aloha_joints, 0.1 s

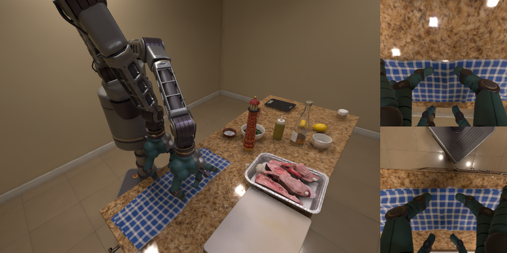R joints 63 32 14 142 -112 21 10, 268 -454 969, -2 2 -100, 66 75 0, 74, tips 0 -53 232, 37 165 206, 0 49 235, -37 165 206. L joints -61 95 0 47 -13 56 117, 412 -587 971, 1 0 -100, -68 -74 -1, 61, tips 0 47 232, 37 -164 206, 0 -43 235, -37 -158 212. Torso joints 323. Camera 466 -1155 1679, -4 84 -53, 100 1 -6
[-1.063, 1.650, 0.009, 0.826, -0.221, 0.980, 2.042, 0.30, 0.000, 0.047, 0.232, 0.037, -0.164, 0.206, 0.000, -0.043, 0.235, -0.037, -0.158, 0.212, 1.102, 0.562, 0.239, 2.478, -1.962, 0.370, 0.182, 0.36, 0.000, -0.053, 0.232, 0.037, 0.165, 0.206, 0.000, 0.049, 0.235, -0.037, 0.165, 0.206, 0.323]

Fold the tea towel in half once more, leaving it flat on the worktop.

[-1.061, 1.643, 0.008, 0.847, -0.223, 0.968, 2.044, 0.22, 0.000, 0.039, 0.232, 0.037, -0.164, 0.207, 0.000, -0.036, 0.235, -0.037, -0.164, 0.206, 1.095, 0.566, 0.237, 2.471, -1.953, 0.369, 0.176, 0.26, 0.000, -0.040, 0.232, 0.037, 0.165, 0.207, 0.000, 0.036, 0.235, -0.037, 0.164, 0.206, 0.323]
